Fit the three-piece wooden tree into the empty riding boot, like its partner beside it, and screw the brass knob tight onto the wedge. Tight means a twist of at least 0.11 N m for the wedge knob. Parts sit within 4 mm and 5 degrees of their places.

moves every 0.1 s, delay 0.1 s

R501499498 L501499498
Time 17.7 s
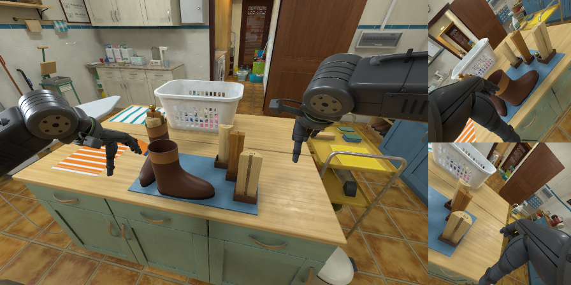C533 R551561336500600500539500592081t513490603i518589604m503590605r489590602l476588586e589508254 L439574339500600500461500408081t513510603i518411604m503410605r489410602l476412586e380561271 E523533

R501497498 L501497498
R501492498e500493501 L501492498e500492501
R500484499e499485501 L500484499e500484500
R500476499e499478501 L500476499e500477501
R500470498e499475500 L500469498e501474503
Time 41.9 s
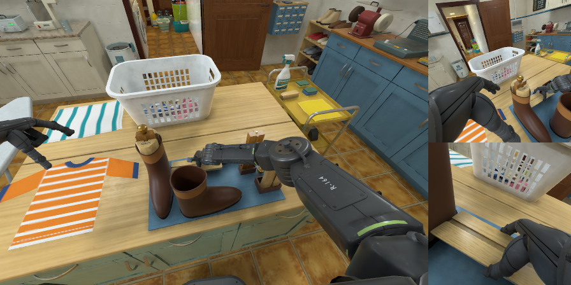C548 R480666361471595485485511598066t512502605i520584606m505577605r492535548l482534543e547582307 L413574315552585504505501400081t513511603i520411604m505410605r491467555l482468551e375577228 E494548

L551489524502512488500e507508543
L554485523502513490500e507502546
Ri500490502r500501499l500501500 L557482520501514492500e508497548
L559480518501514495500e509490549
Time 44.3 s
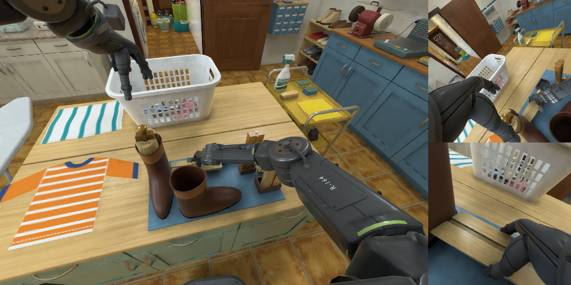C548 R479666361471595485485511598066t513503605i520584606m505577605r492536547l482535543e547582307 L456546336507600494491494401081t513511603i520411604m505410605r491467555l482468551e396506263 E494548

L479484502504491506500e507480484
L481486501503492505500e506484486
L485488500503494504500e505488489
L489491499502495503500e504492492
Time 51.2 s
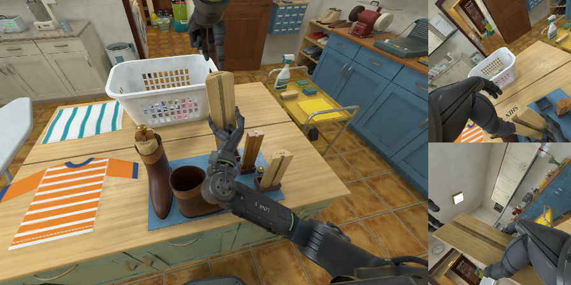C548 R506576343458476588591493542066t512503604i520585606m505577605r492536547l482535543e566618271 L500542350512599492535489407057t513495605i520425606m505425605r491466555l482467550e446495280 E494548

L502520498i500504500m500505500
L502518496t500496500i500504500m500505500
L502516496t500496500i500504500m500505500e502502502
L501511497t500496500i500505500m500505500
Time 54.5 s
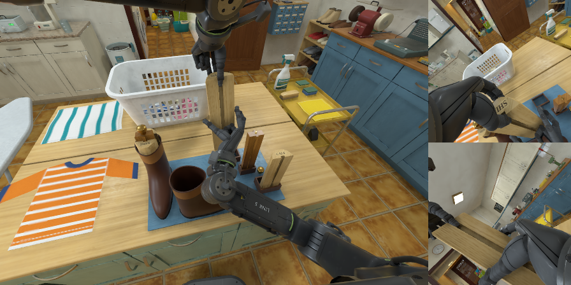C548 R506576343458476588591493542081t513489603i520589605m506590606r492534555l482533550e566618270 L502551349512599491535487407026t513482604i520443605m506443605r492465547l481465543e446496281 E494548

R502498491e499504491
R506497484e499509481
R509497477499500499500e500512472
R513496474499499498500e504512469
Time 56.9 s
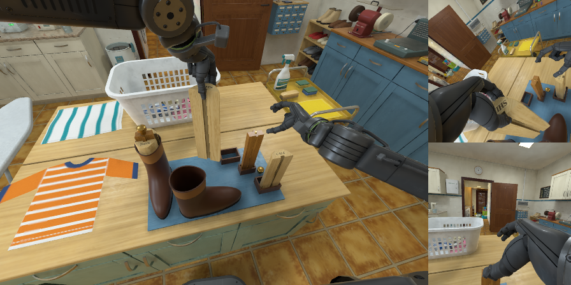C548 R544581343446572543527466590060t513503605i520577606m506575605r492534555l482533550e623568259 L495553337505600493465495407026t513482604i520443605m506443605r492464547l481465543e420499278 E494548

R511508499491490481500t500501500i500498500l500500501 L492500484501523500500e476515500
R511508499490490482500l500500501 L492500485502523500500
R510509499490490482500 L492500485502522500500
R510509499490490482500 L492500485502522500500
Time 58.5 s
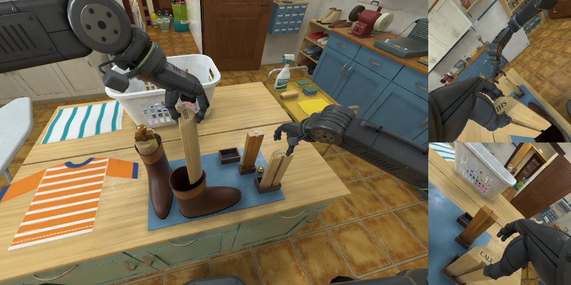C548 R558609342500600500477500597058t513504605i520575606m506574605r492534555l482533550e619570268 L486558319500600500402500478026t513482604i520443605m506443605r492464547l481465543e399521279 E494548

hold
hold
R499499499500500499500
hold
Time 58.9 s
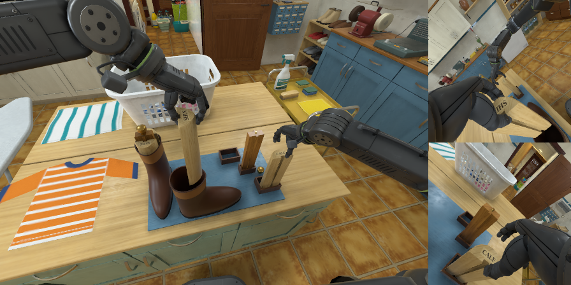C548 R558610342500600500478500597058t513504605i520575606m506574605r492534555l482533550e619571268 L486558319500600500402500478026t513482604i520443605m506443605r492464547l481465543e399521279 E494548

hold
hold
hold
hold
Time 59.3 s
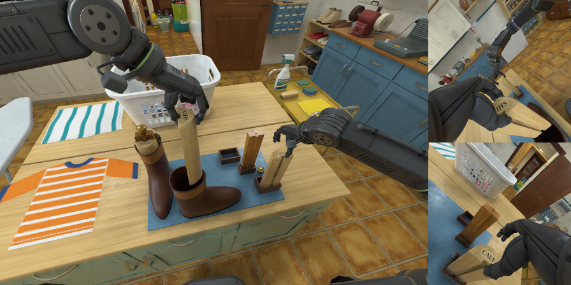C548 R558610342500600500477500597058t513504605i520575606m506574605r492534555l482533550e618571268 L486558319500600500402500478026t513482604i520443605m506443605r492464547l481465543e399521279 E494548

hold
L499498498
hold
hold
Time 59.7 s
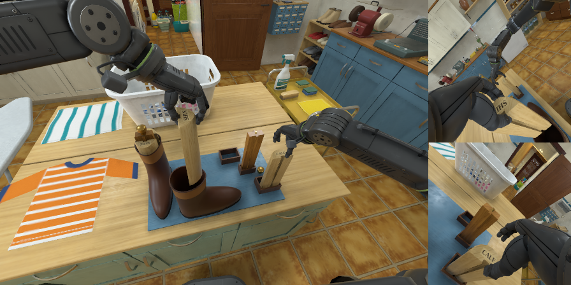C548 R558610342500600500477500597058t513504605i520575606m506574605r492534555l482533550e618571268 L486558319500600500402500478026t513482604i520443605m506443605r492464547l481465543e399521279 E494548

L500505499500500501500
L501513500
L501525499
L500534499
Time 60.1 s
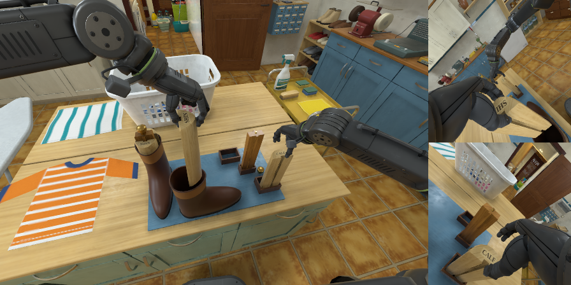C548 R558610342500600500478500597058t513504605i520575606m506574605r492534555l482533550e618571268 L486563319499600500402499478026t513482604i520443605m506443605r492464547l481465543e399522280 E494548

L499543499e498516506
L499549498e499515506
L499552498
L499553497
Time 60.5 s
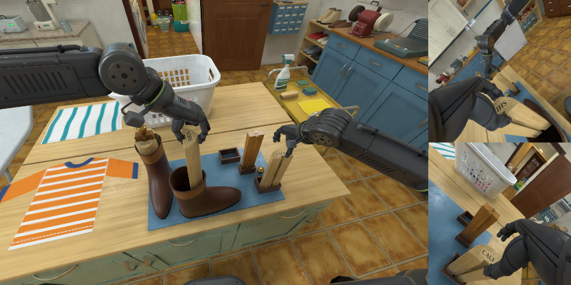C548 R558610342500600500478500597058t513504605i520575606m506574605r492534555l482533550e618571268 L487580319499600500402499478026t513482604i520443605m506443605r492464547l481465543e398528282 E494548

L499553498
L500551498
L500545498e505519509
L500537498e504515507
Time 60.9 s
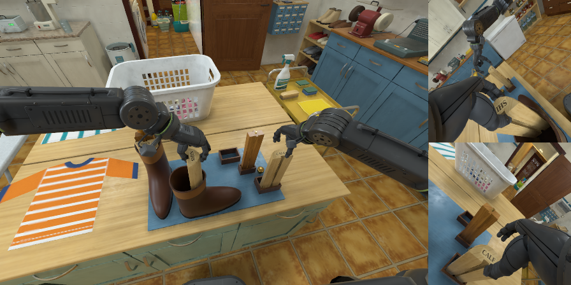C548 R558610342500600500478500597058t513504605i520575606m506574605r492534555l482533550e618571268 L487598319499600499402499478026t513482604i520443605m506443605r492464547l481465543e399536285 E494548

L500530498e505510506
R500499498 L500526498e505512506
L500520499
L500514499
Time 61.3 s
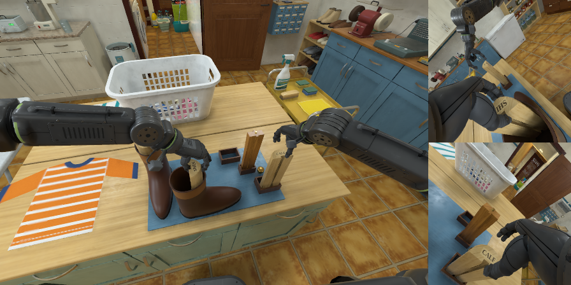C548 R558610342500600500478500597058t513504605i520575606m506574605r492534555l482533550e618571268 L487609319499600500402499478026t513482604i520443605m506443605r492464547l481465543e400540287 E494548

L499510499
L499508498
hold
hold
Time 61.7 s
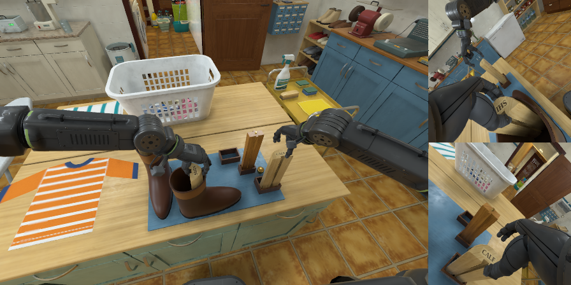C548 R558610342500600500478500597058t513504605i520575606m506574605r492534555l482533550e619571268 L487612319499600500402499478026t513482604i520443605m506443605r492464547l481465543e400542288 E494548

hold
Lt501482495i499510497m499508497
Lt500494499i500503499m500503499
Lt500501500i500499500m500499500
Lt500501500i500499500
Lt500501500i500498500m500498500
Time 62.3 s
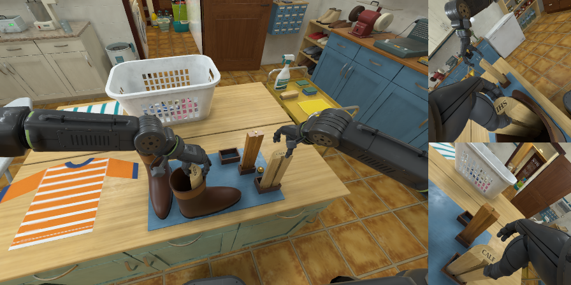C548 R558610342500600500478500597058t513504605i520575606m506574605r492534555l482533550e618571268 L487612319499600500402499478029t513484604i521442605m505442605r492464547l481465543e400542288 E494548

Lt500502500i500498500m500498500
Lt500505500i500494500m500494500r500501501l500500501
Lt499511500i499489500m500489500r500502503l500500502
Lt499513499i499489500m500489500r500501505l500501503
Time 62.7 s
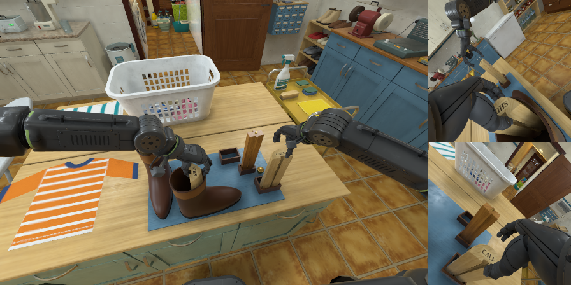C548 R558610342500600500478500597058t513504605i520575606m506574605r492534555l482533550e618571268 L487612319499600500402499478040t514488605i520435605m506435605r492465548l481465544e400542288 E494548

Lt499511499m500493500r500501504l501502505
Lt499507499l501501503
Lr500500502
Lt499501500r500500502l500500501
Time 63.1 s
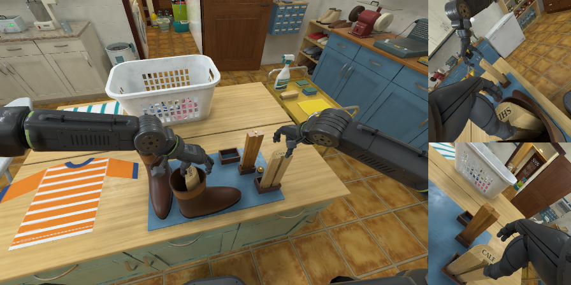C548 R558610342500600500477500597058t513504605i520575606m506574605r492534555l482533550e618571268 L487612319499600500402499478057t513498604i520428605m506429605r492466552l482466548e400542288 E494548

Lt499499500
Lt499498501r500500502l500500501
Lt499497501l500500501
L500498499
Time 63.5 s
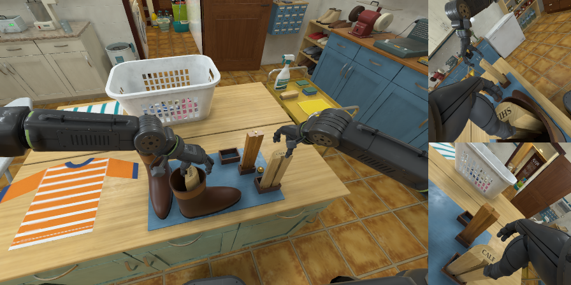C548 R558610342500600500478500597058t513504605i520575606m506574605r492534555l482533550e618571268 L487612319499600500402499478056t512497604i520428605m506429605r492466555l482466549e400542288 E494548

L500493499t499497500r500500501l500501501
L499486499
L499480499t500498500
L499474499
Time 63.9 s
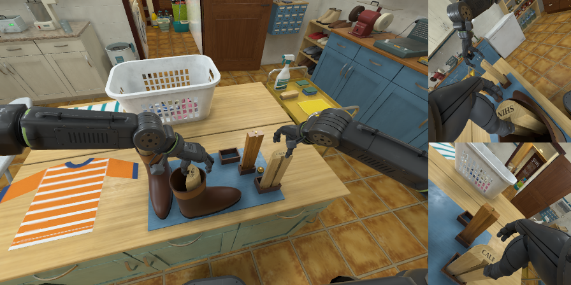C548 R558610342500600500477500597058t513504605i520575606m506574605r492534555l482533550e618571268 L487608319499600500402499478053t512494605i520428605m506429605r492466555l482467550e400540287 E494548

L499465498t501499500
L497456498e494481491
L486452497500499499500e486480483
L472453497500497499500
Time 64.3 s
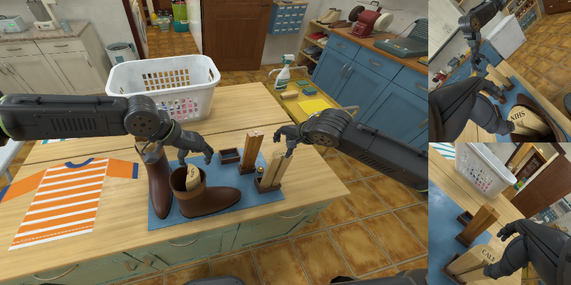C548 R558610342500600500477500597058t513504605i520575606m506574605r492534555l482533550e618571268 L486597319499600500402499478052t513493605i520428605m506428605r492466555l482467550e399536285 E494548

L455463496500495499500
L444474495500495500500
L437483494499494500500
L435486494499494500500e467509454
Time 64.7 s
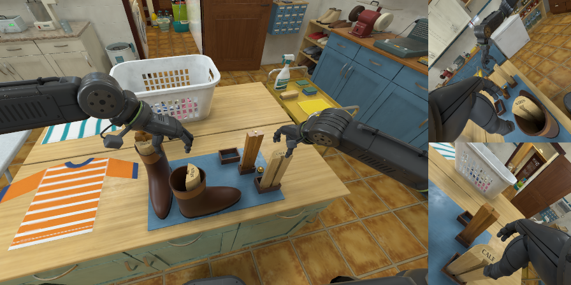C548 R558610342500600500477500597058t513504605i520575606m506574605r492534555l482533550e619571268 L469584318500600501404500472052t513493605i520428605m506428605r492466555l482467550e385534270 E494548

L435487494499494500500e471508453
L436487495500494501500
L437487494499494501500
L436487495499494501500
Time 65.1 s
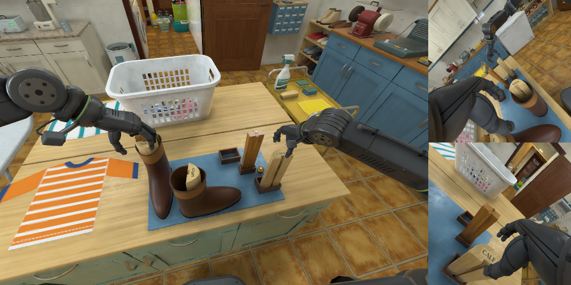C548 R558610342500600500477500597058t513504605i520575606m506574605r492534555l482533550e619571268 L446579317501600500406501465052t513493605i520428605m506428605r492466555l482467550e376538254 E494548

L436487495499494501500
L436487495500493501500
L439487495500494501500
L443488495500494501500
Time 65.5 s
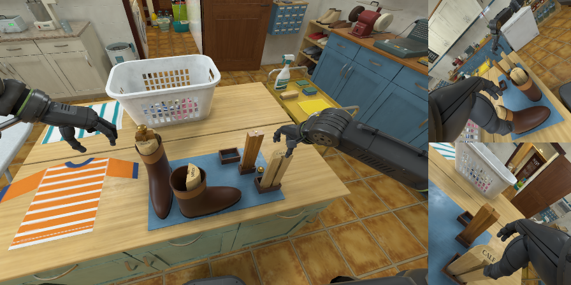C548 R558610342500600500477500597058t513504605i520575606m506574605r492534555l482533550e619571268 L425574316501600500409501458052t513493605i520428605m506428605r492466555l482467550e372542241 E494548

L455491496499496501500
L468494497499497501500
L482497498499498501500
hold
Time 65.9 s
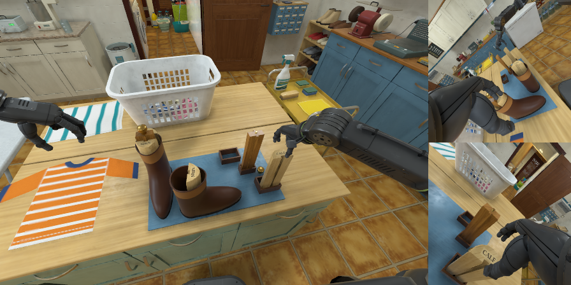C548 R558610343500600500477500597058t513504605i520575606m506574605r492534555l482533550e619571268 L412572315500600500411500454052t513493605i520428605m506428605r492466555l482467550e371544237 E494548

hold
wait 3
L501500499
hold
L502500499
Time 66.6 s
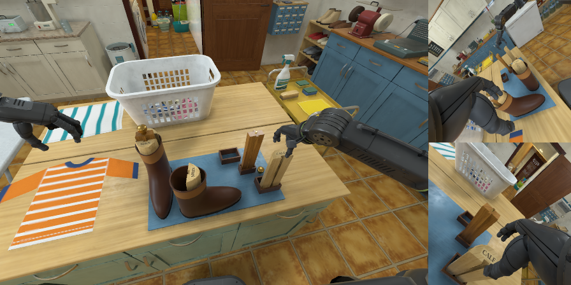C548 R558610342500600500478500597058t513504605i520575606m506574605r492534555l482533550e619571268 L411572315500600499411500454052t513493605i520428605m506428605r492466555l482467550e371544237 E494548

hold
hold
hold
R500491499
R499480498
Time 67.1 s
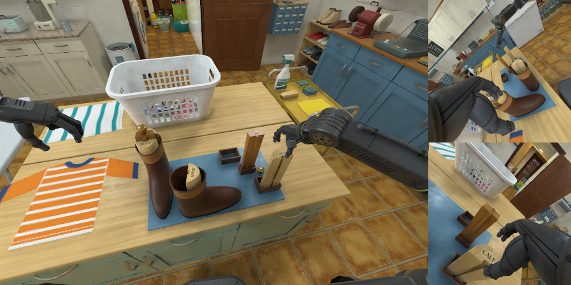C548 R558610342500600500478500597058t513504605i520575606m506574605r492534555l482533550e619571268 L411572315500600499411500454052t513493605i520428605m506428605r492466555l482467550e371544237 E494548

R493466497500497500500
R485459494500492500500t500501500m500497500e497490512
R474467490500486500500t500503500i500498500m500496500e495490515
R464481486500481500500e494492516
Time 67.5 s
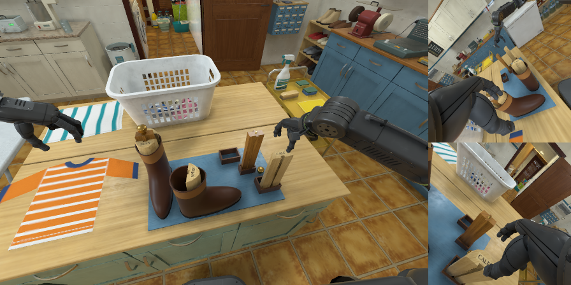C548 R555598342501600500472500596057t513505605i520575606m506573605r492534555l482533550e618568272 L411572315500600499411499454052t513493605i520428605m506428605r492466555l482467550e371544237 E494548

R457494484500478501500t500503500i500498500e490500518
R455498483500477501500i500498500
R455499483500476501500i500498500
R455499483500476500500i500497500e483503523
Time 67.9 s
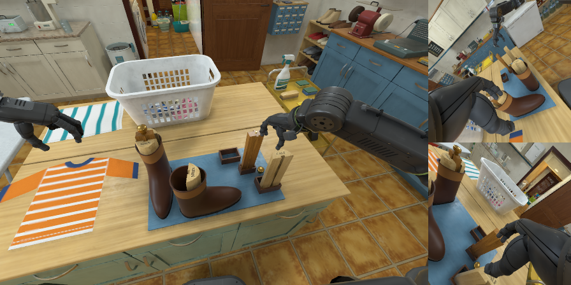C548 R540595336500600500449500586051t513508605i520573606m506570605r492534555l482533550e614569278 L411572315500600499411499454052t513493605i520428605m506428605r492466555l482467550e371544237 E494548

R456500484500476500500t500505500i500499500m500497500l500500499e481501524
R456500483500477501500t500501500m499500500
R456500483500477501500t500503500i500499500m500498500e477504524 L500500499
R455499483499477501500t500498500m500501500e476500526
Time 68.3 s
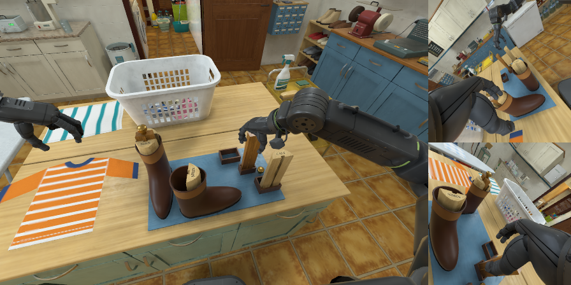C548 R524596331500600500426500568048t513510605i520571606m505569605r492534555l482533550e607570286 L411572315500600499411499454052t513493605i520428605m506428605r492466555l482467550e371544237 E494548

R455499484500476500500e473498527
R456499484500476500500l500500501
R456499483500477501500
R456500483500477501500
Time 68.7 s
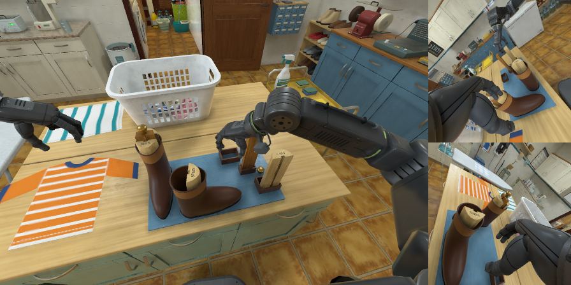C548 R508596326501600500410500544049t513509605i520570606m505570605r492534555l482533550e597570296 L411572315500600499411499454052t513493605i520428605m506428605r492466555l482467550e371544237 E494548

R456499483500477501500e464502523
R456500483500477500500e465495523
R459504484500478500500e466495520
R463510486500480501500e468500515
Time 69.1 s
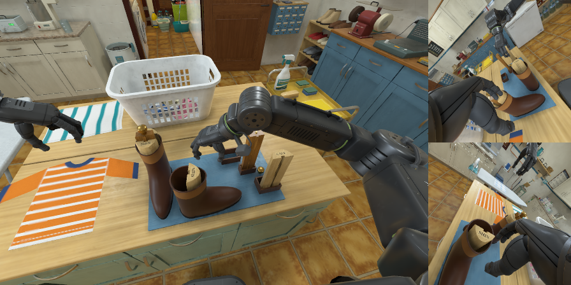C548 R492596320501600500401501517049t513509605i520570606m505570605r492534555l482533550e585569304 L411572315500600499411499454052t513493605i520428605m506428605r492466555l482467550e371544237 E494548

R476516490500487501500
R489519494500493501500
R498515497
hold
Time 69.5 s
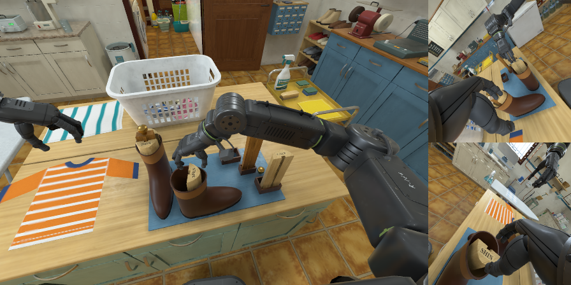C548 R484601317500600500400500501049t513509605i520570606m505570605r492534555l482533550e580572305 L412572315500600499411500454052t513493605i520428605m506428605r492466555l482467550e371544237 E494548

hold
hold
hold
hold
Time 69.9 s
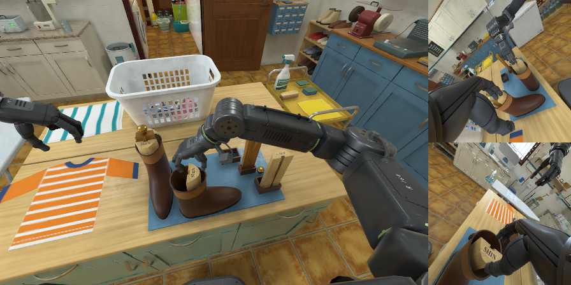C548 R484603317500600500400500501049t513509605i520570606m505570605r492534555l482533550e579572305 L411572315500600499411500454052t513493605i520428605m506428605r492466555l482467550e371544237 E494548

R502499499
R503499499
hold
hold
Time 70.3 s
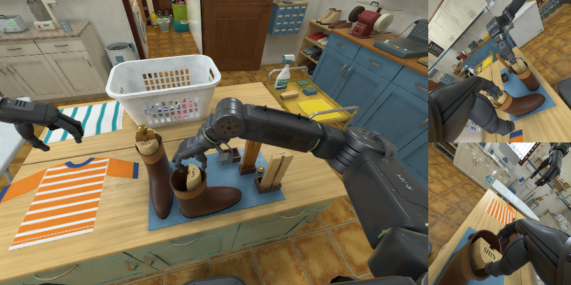C548 R484603317500600500400500501049t513509605i520570606m505570605r492534555l482533550e580572305 L411572315500600499411500454052t513493605i520428605m506428605r492466555l482467550e371544237 E494548

hold
R502504499
R502509499
R502513499
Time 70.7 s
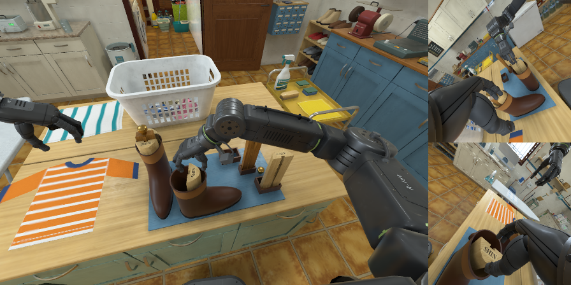C548 R484604317500600500400500501049t513509605i520570606m505570605r492534555l482533550e580573305 L411572315500600499411500454052t513493605i520428605m506428605r492466555l482467550e371544237 E494548

R501515499
R501515499
R501515499t500502500i500498500m500497500
R501514499t500504500i500496500m500495500
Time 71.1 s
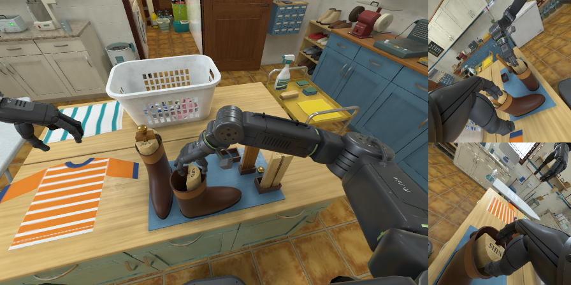C548 R484609317500600500400500501048t513509605i520570606m505569605r492534555l482533550e580576304 L411572315500600499411500454052t513493605i520428605m506428605r492466555l482467550e371544237 E494548

R502512499m500495500
R502508499t500504500i500495500m500495500
Rt500504500i500494500m500495500
Rt500504500i500494500m500495500
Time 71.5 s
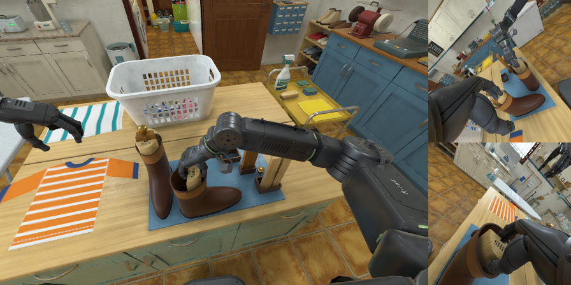C548 R485613317500600500400500501038t513513605i520564606m505563605r492534555l482533550e580577303 L411572315500600499411500454052t513493605i520428605m506428605r492466555l482467550e371544237 E494548

Rt500499500i500493500m500499500
Rt500505499i500496499m500498499l500500499
Rt501514497i500494498m500495498r500500498l501500498
Rt502523495i499491497m500491497
Rt502522495i499490497r500500497l501500498
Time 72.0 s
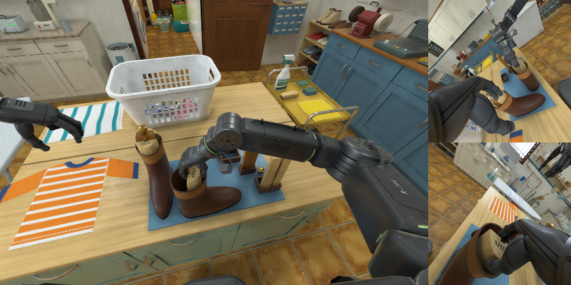C548 R485613317500600500400500501034t513515604i520561605m506561605r492534553l483533549e580577303 L411572315500600499411500454052t513493605i520428605m506428605r492466555l482467550e371544237 E494548

Rt502522495i499488497m499489497l501500498
Rt501515497i499491498m499492498r500500498
Rr500500498l500500498
R501498499r500500498l500500498
R501496499r500500498l500500498
R501494499
R502493499500498500500t502517497r499501498l500501498
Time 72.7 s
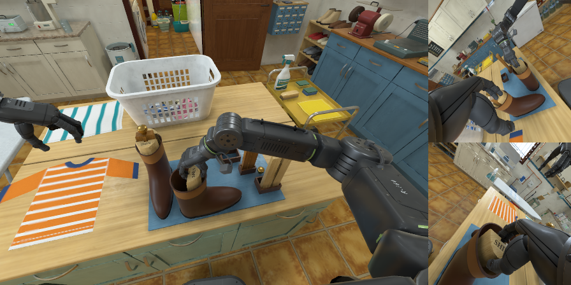C548 R485612317500600500400500501034t513514604i520561605m505561605r492534550l483533545e580577303 L411572315500600499411500454052t513493605i520428605m506428605r492466555l482467550e371544237 E494548

R502495499500497500500t502519496i499490498m500491497
R502497500500497500500t502521495i499489498m500490497
R502497500500497500500t502522495i499488498r500501499l500501499
R502497500500496500500
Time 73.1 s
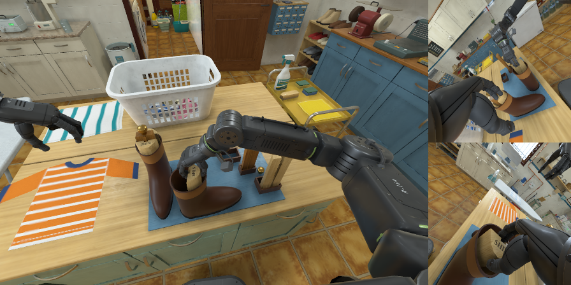C548 R485611317500600500400500499034t513514604i520561605m505561605r491534548l482534544e580577303 L411572315500600499411500454052t513493605i520428605m506428605r492466555l482467550e371544236 E494548

R502498500500496500500r500501499
R502499500500496500500
R502499500500497500500
R502498500500496500500
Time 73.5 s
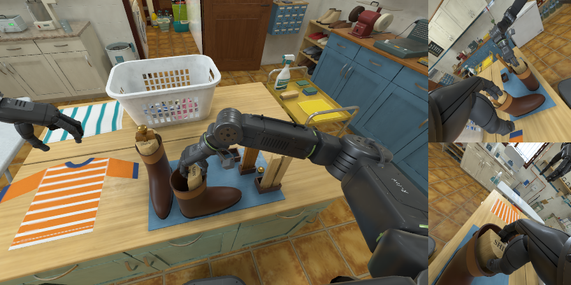C548 R485611318500600500400500494034t513514604i520561606m505561605r492535547l482535543e580576304 L411572315500600499411500454052t513493605i520428605m506428605r492466555l482467550e371544236 E494548

R502498499500496500500
R502498499500496501500
R502499499501497501500
R502499500500497500500
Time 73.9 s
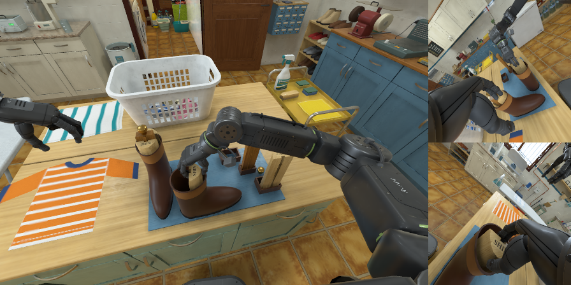C548 R485611318500600500401500489034t513514604i520561606m505561605r492535547l482535543e579576304 L411572315500600499411500454052t513493605i520428605m506428605r492466555l482467550e371544236 E494548

R502499500500497500500
R502498500500496500500
R502498500500496500500
R502498499500496500500
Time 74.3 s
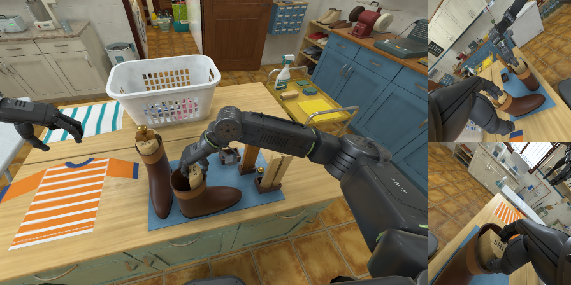C548 R486611319500600500401500485034t513514604i520561606m505561605r492535547l482535543e579576304 L411572315500600499411500454052t513493605i520428605m506428605r492466555l482467550e371544236 E494548

R502498499500496500500
R502499499501496500500
R502499500500497500500
R502499500500497500500
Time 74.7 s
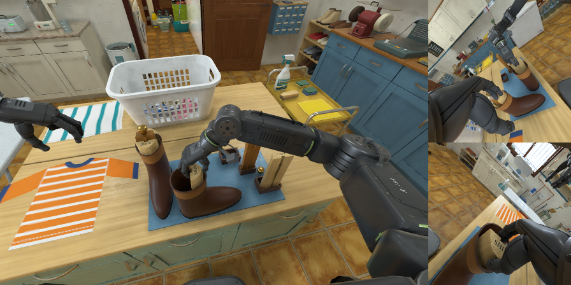C548 R486611319500600500402500480034t513514604i520561606m505561605r492535547l482535543e579576304 L411572315500600499411500454052t513493605i520428605m506428605r492466555l482467550e371544236 E494548

R502499500500497500500
R502501499
R502503499500498500500
R502503498
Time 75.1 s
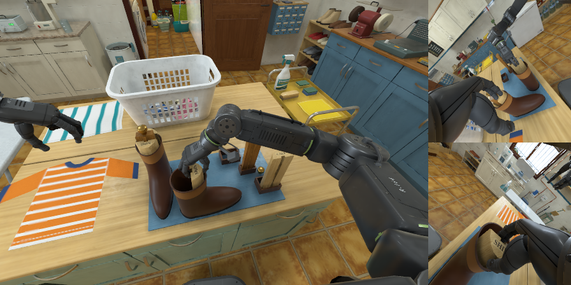C548 R486611319500600500403500477034t513514604i520561606m505561605r492535547l482535543e578576304 L411572315500600499411500454052t513493605i520428605m506428605r492466555l482467550e371544236 E494548

hold
hold
R501499499
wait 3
R501500499t502517497i499491498m500492498r500501500
Rt500506499i499497499m500497499r500501500
Rt500499500i500501500m500501500r500499500
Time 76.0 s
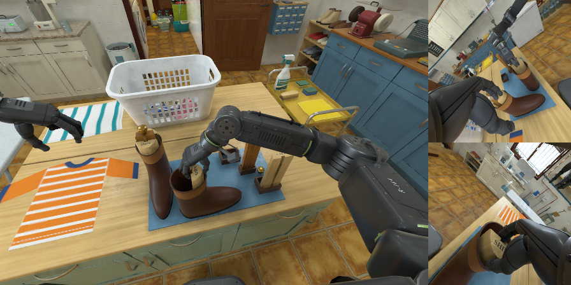C548 R486613319500600500403500476035t513513605i520561606m506561605r492536547l482535543e578577304 L411572315500600499411500454052t513493605i520428605m506428605r492466555l482467550e371544237 E494548

Rt500499500i500501500r500499500
Rt500499500i500502500m500502500
Rt500498500i500503500m500503500
Rt500495500i500507500m500506500r500500501l500500501
Rt500494500i500508500m500507500r500498502l501498502
Rt500496500r500499505l500499504
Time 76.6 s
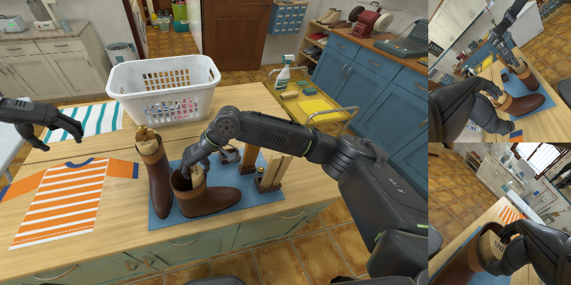C548 R486613319500600500403500476045t513509605i520567606m506566605r492535548l482535543e578577304 L411572315500600499411500454052t513493605i520428605m506428605r492466555l482467550e371544237 E494548

Rt499500500i500502500l500499503
Rt500501500r500500503
Rr500500502l500500501
Rt500501500r500500502l500500501
Rl500500501
R501498499r500500502l500500501
